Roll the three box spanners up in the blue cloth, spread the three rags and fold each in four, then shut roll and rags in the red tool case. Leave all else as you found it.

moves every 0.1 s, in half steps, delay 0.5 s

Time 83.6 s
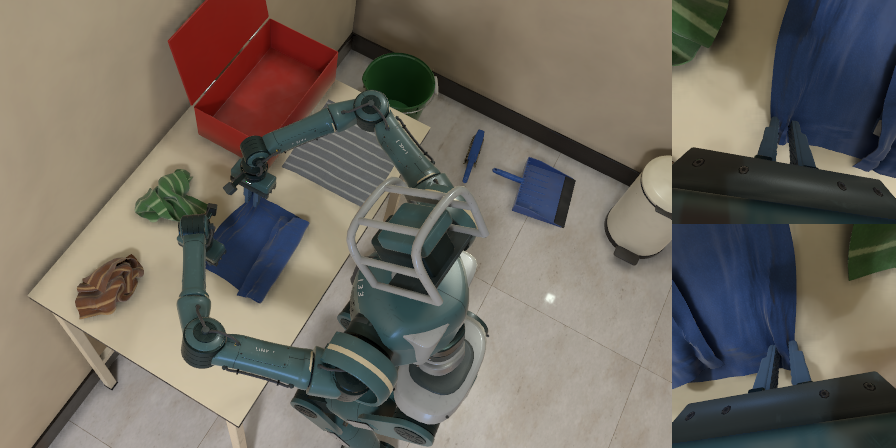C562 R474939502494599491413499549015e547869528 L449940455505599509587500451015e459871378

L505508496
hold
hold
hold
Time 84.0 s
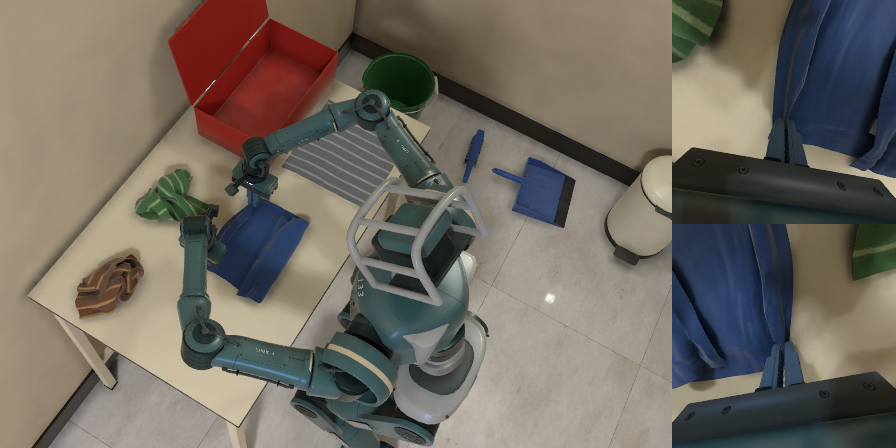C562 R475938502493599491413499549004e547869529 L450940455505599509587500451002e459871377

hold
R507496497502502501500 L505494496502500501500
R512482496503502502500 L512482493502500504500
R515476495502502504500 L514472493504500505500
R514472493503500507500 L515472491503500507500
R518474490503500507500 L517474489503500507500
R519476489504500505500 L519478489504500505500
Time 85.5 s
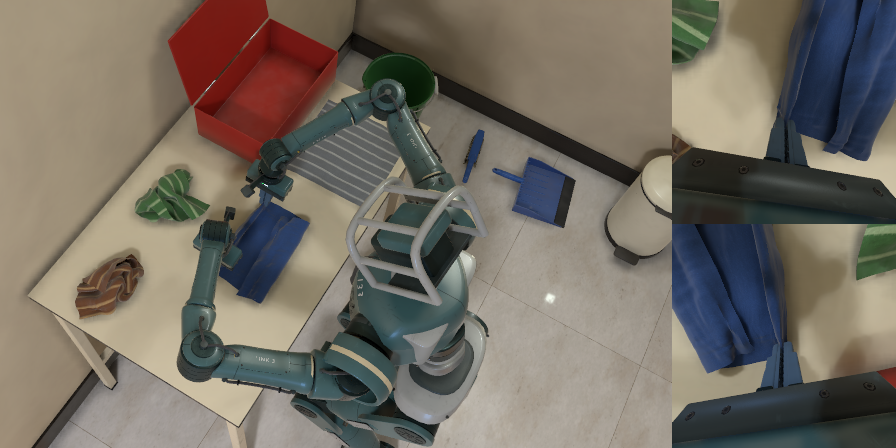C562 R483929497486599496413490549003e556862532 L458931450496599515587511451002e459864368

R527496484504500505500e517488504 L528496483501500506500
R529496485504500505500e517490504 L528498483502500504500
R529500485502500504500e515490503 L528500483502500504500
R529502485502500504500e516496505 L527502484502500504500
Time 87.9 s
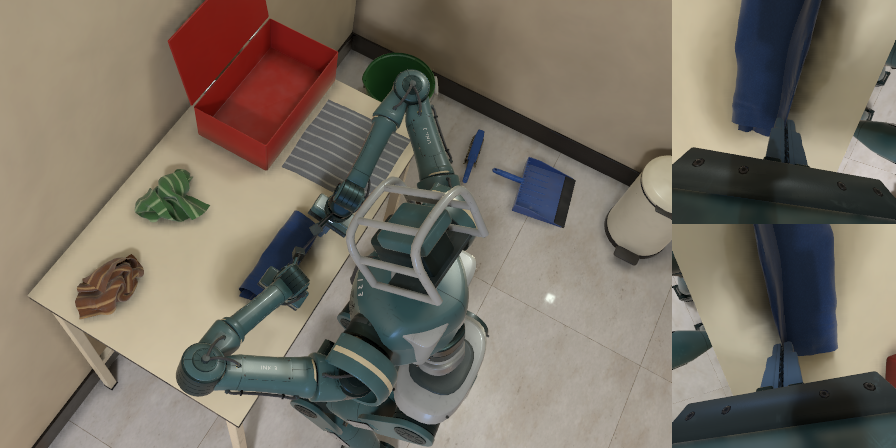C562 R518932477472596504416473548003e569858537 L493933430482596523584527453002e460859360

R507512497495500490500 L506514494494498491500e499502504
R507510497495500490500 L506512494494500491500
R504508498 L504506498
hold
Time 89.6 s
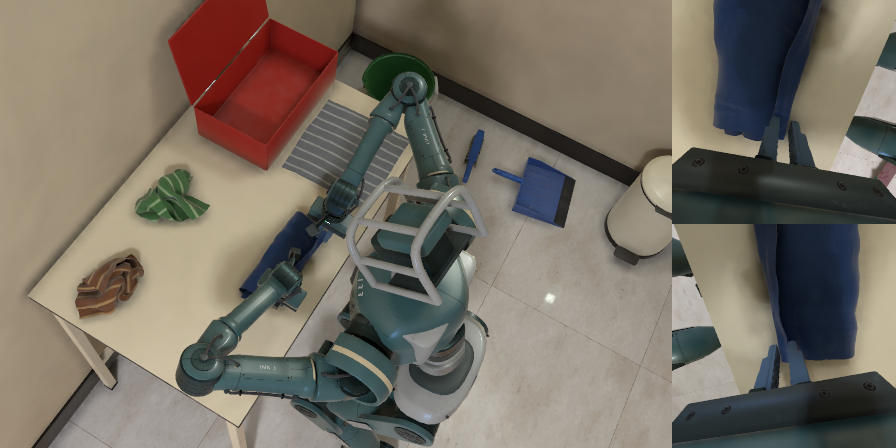C562 R520936476483598498414486549014e569861537 L496938429493598516586514452014e460861361

R518500490495500490500 L518502490493502488500
R517500492495500490500 L517498489495502490500
R515496491495500490500 L517496489495500490500
R514492493495500490500 L515494491495500490500
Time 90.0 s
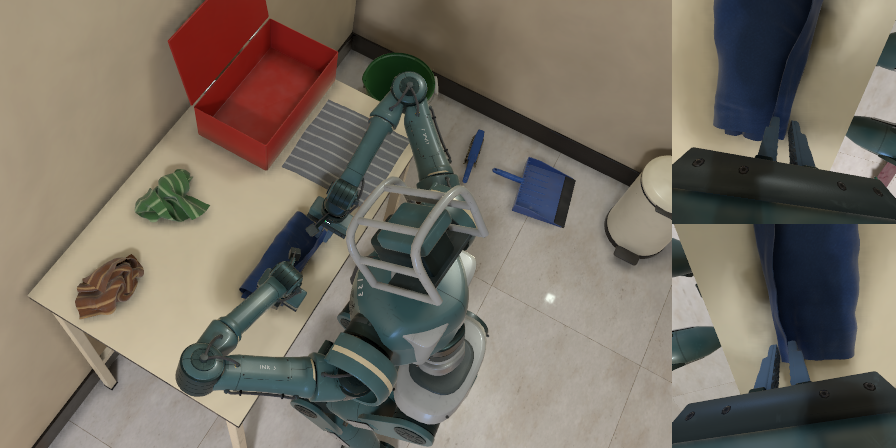C562 R521936476483599497414486549014e569861537 L496938429493599516586514452014e460861361

R512490493495500490500 L513490494495500490500
R510488495494500491500 L510486495495500492500
R508486495 L507484497496500495500
R504484498 L504484498
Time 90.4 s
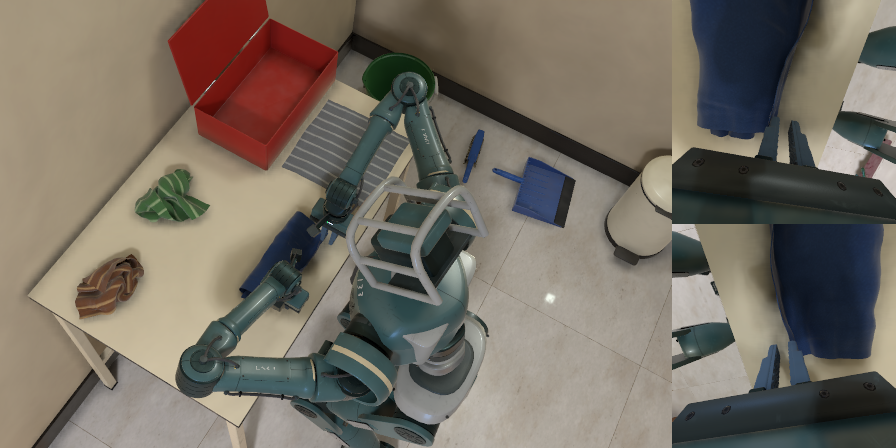C562 R525936474491599493413496549014e569861537 L500937426501599511587505450014e459862360

R502482501 L501482498
R500480500 L501480498
R500480500 L500480500
R500482500e503484495 L500482500
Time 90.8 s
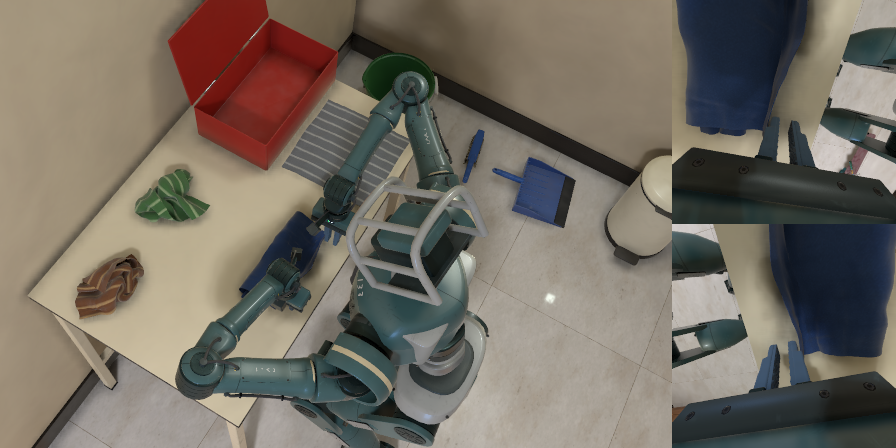C562 R527933472498599489413504549014e569861537 L502935425508599508587497451014e459862360

R500490500501500498500 L500488500
hold
R500500500
hold
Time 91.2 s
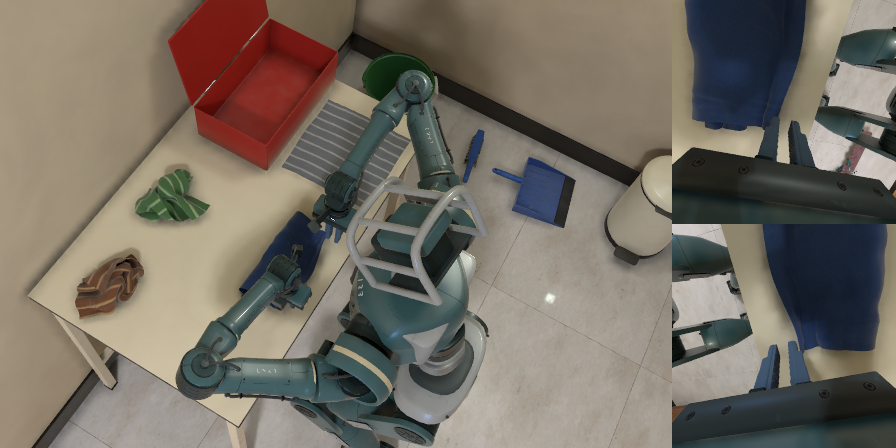C562 R527929472498599489413504549014e571860537 L502931425508599507587496450014e460860359

R501498503500500500505 L498500503500500500514
R500490519501500503500 L495496516499500502500
R500480536501500503506 L492490531498500503524
R502478544501500503500 L489486538498500503500e504484538
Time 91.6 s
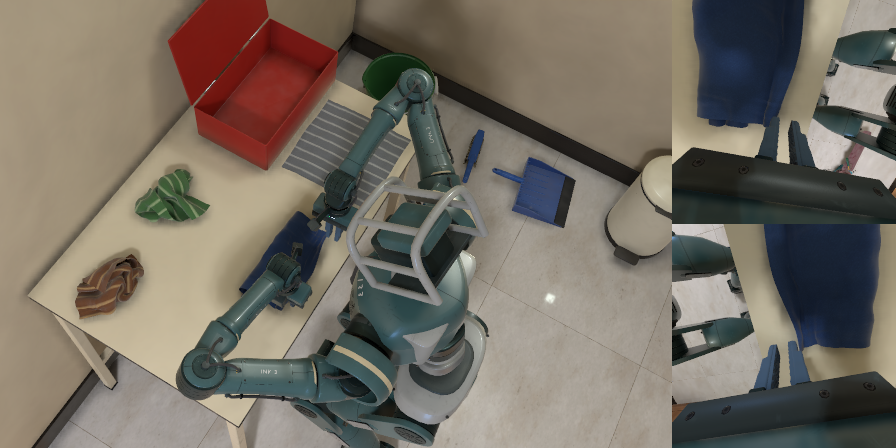C562 R527927472498599489413504549014e571857537 L502929425508599507587496451014e460859358

R502478544502500501505 L488488537498500503521e505482537
R500478543502500501500 L489488536498500506500
R500480543501500503504 L488488537498500506519
R502484544502500504500 L488492544497500505500
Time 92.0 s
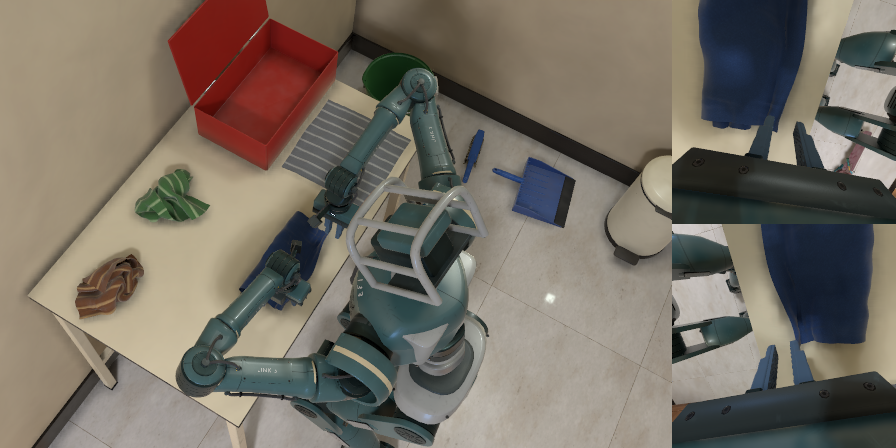C562 R527926475497599489413503549022e573858537 L501928427507600506587497451033e460859360

R501486546 L489498550498500503514
R501488546 L487504556498500503500
R501490546 L487508561496498502508
R503494547 L489516557496500502500
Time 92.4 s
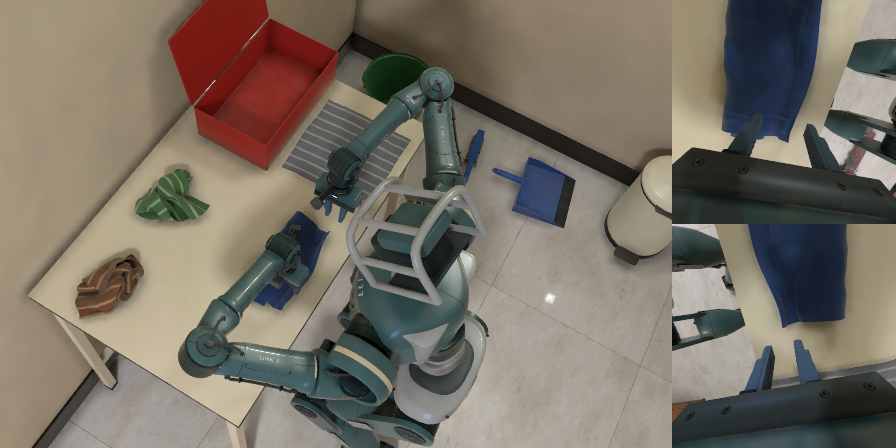C562 R528921485496599490413501549032e584859540 L499925436504600505587499451062e461855368

R502498549 L492522549
R502500549 L494524534499500502500
R500500548 L497526519
R502500549 L498528511
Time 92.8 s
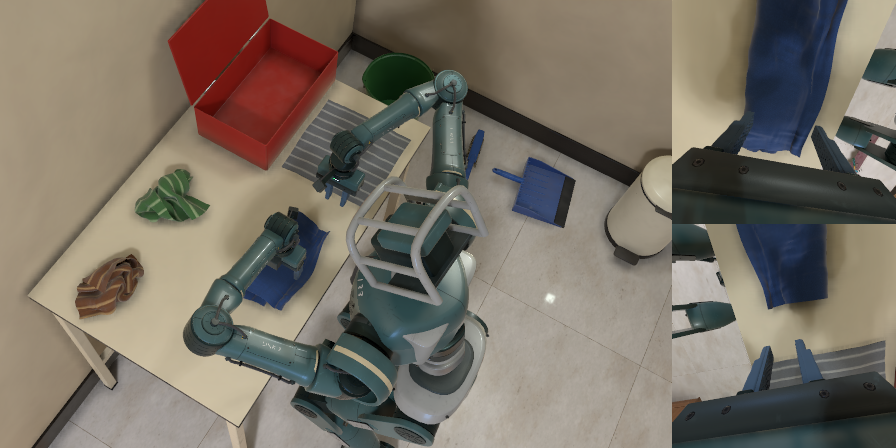C562 R529918495495599490413500549032e593862541 L496925447501600502587500451085e462855379

R502500544 L498528503
R501500527 L500518500
hold
hold
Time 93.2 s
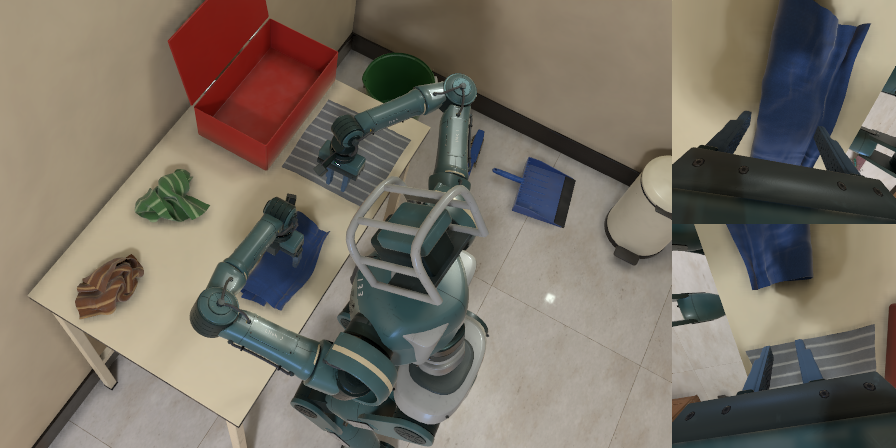C562 R529917506495599490413500549032e599865541 L494930457500600500587500451088e464858390

hold
hold
hold
L500504500
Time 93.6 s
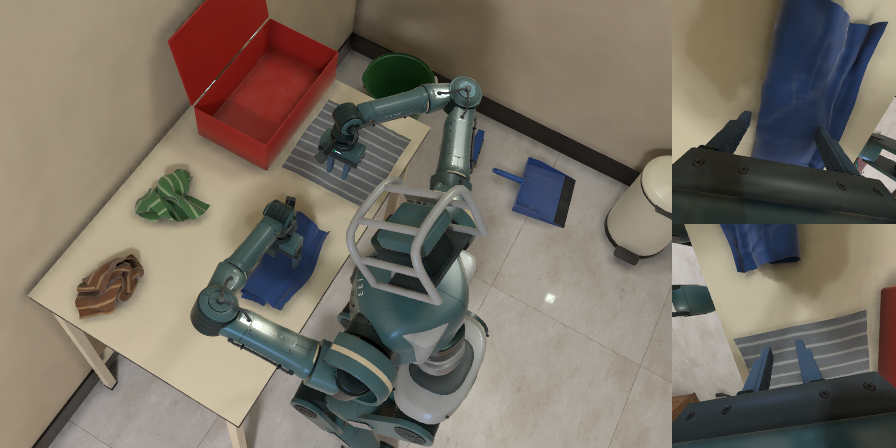C562 R530917513495599490413500549032e603868541 L494935457500600500587500451088e464861392

L500508500
L500508500
L500508500
L500510500
L500510500
L500508500
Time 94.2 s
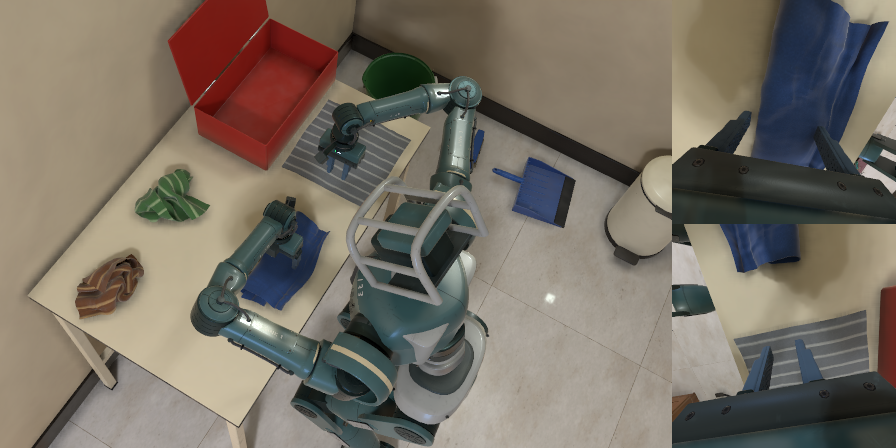C562 R530917513495599491413500549032e603868541 L494935457500600500587500451088e464861392

L500508500
L500508500
L500508500
hold
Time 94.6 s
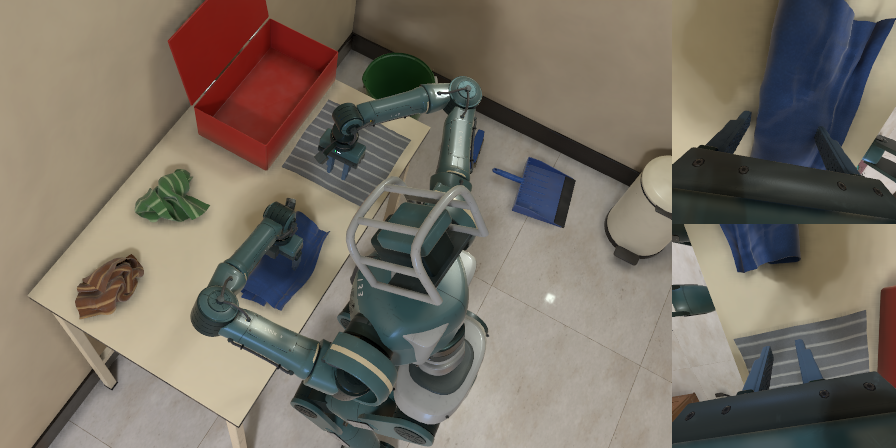C562 R530917513495599491413500549032e603868541 L494937457500600500587500451088e464862392

L500502500
hold
hold
L498500499500500500494
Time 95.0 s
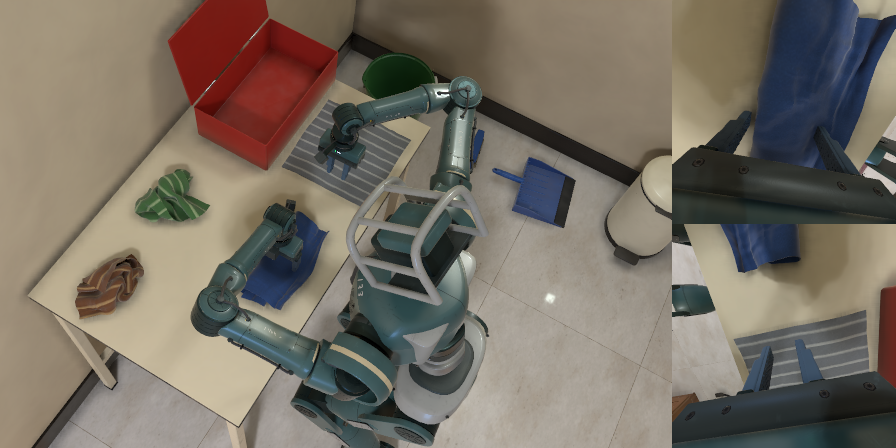C562 R530917513495599491413500549032e603868541 L494939457500600500587500451088e464863392

L497500501
L497500501500500500494
L499500502500500500494
L497500501500500500494
L497500501500500500494
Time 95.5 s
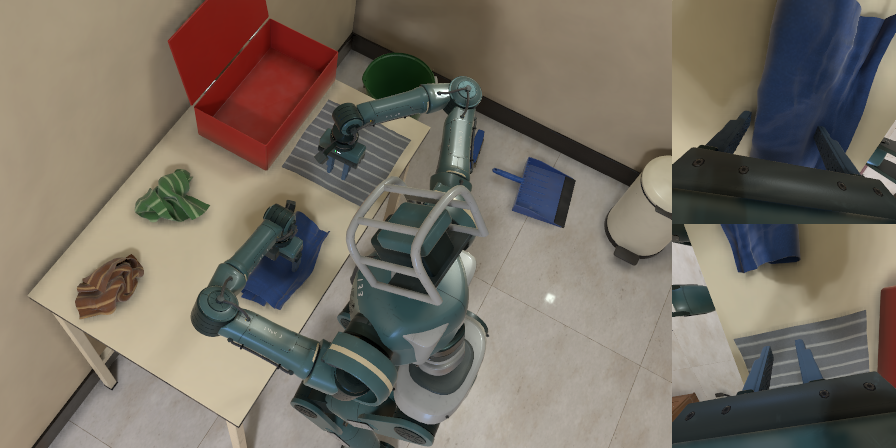C562 R530917513495599491413500549032e603868541 L494939457500600500587500451088e464863392

L496500502500500500494
L498500503500500500494
L499500502500500500494
L500500500500500500494
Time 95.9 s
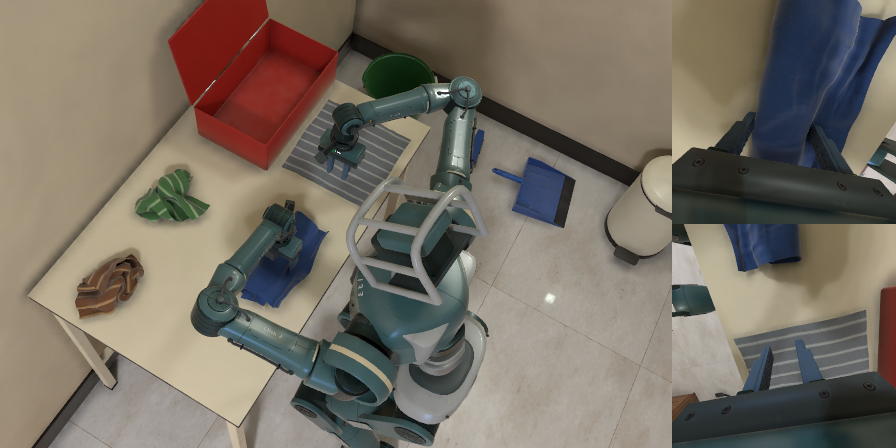C562 R530917513495599491413500549032e603868541 L494939458500600500587500451074e464863392

L500500500500500500494
L500500500500500500494
hold
L500500500500500500495
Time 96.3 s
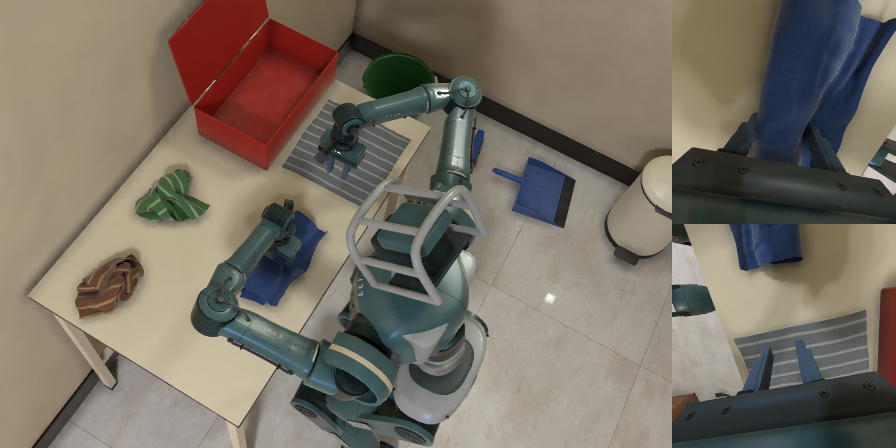C562 R530917513495599491413500549032e603868541 L493939458500600500587500451062e464863392

hold
hold
L500502500502500501494
hold
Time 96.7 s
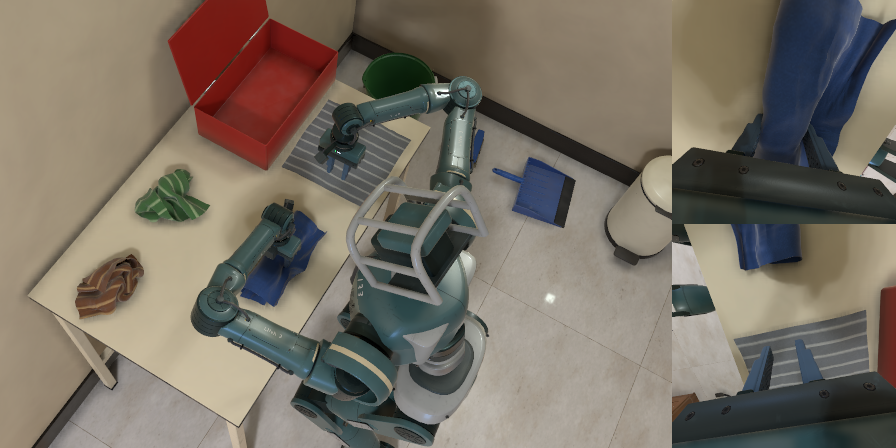C562 R530917513495599491413500549032e603868541 L493939458500600500587500451053e464863392

hold
hold
hold
hold
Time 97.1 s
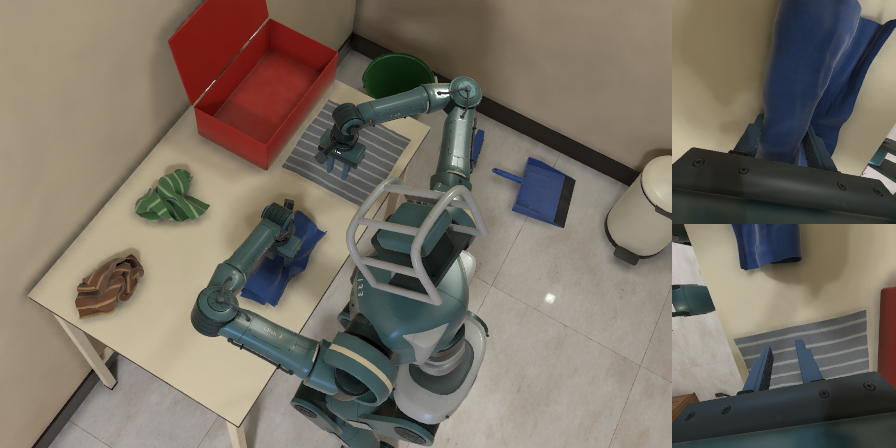C562 R530917513495599491413500549032e603868541 L493939458500600500587500451049e464863392

hold
hold
hold
hold
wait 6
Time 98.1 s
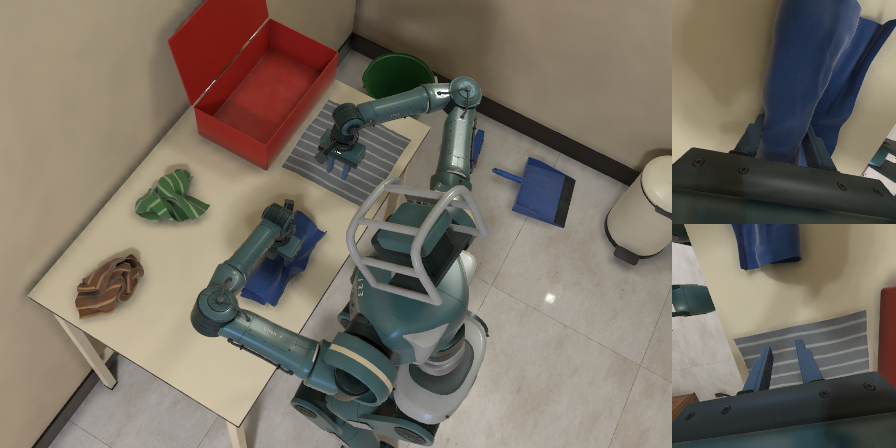C562 R530917513495599491413500549032e603868541 L493939458500600500587500451049e464863392

L500498500
L500496500
L498492499500500500504
L498488499
L500484500
L500482500500500500504
L500480500500500500504
